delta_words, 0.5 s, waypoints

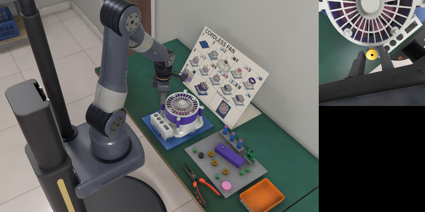R 20 1003 1023, 0 100 0, 4 0 -100, 31. Base. Camera 1128, 0 72 70, 100 -1 0

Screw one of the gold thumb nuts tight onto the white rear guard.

R up 1 ccw 15 close 31 B500500500
